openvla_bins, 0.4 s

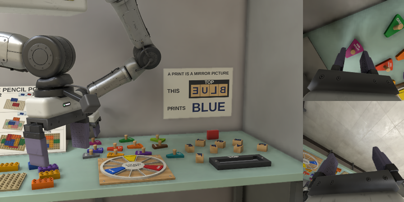R -168 90 607, 7 98 17, -50 18 -85, 94. L -265 138 1456, 14 85 51, 94 5 -34, 40. Base. Camera 413, -1 -99 -15

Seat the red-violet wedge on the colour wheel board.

128 128 128 128 128 128 255 129 136 133 128 126 128 72 128 128 128
